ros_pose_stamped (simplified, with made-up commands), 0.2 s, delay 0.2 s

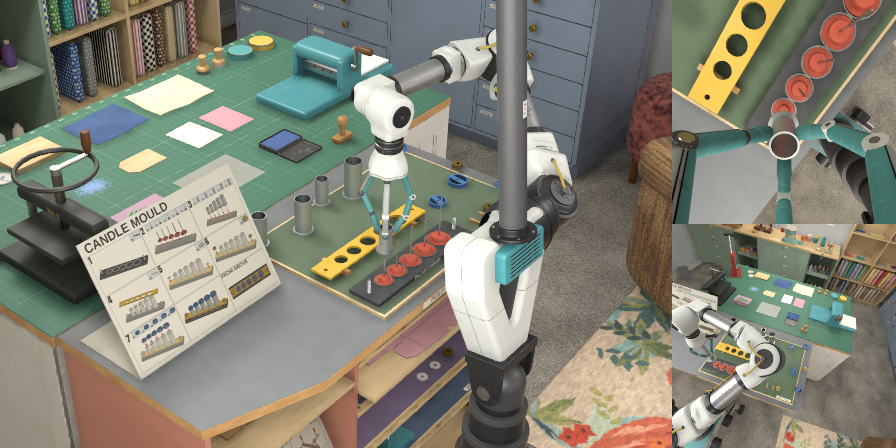R 358 -62 1022, 0 0 -100, -100 -9 0, 24, tips 0 -19 198, 16 10 199, -15 9 199. Base. Camera -770 1438 2275, 54 -64 -55, -76 -65 1
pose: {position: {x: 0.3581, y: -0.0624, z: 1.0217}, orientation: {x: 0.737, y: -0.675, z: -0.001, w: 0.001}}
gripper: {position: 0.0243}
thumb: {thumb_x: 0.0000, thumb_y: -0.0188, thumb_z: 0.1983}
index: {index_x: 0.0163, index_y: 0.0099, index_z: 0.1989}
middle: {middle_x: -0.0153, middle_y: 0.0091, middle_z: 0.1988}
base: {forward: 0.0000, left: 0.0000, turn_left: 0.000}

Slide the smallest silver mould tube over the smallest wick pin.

pose: {position: {x: 0.3579, y: -0.0620, z: 0.9608}, orientation: {x: 0.737, y: -0.675, z: -0.003, w: 0.006}}
gripper: {position: 0.0098}
thumb: {thumb_x: 0.0000, thumb_y: -0.0072, thumb_z: 0.1951}
index: {index_x: 0.0003, index_y: -0.0011, index_z: 0.1929}
middle: {middle_x: 0.0003, middle_y: -0.0001, middle_z: 0.1932}
base: {forward: 0.0000, left: 0.0001, turn_left: 0.000}
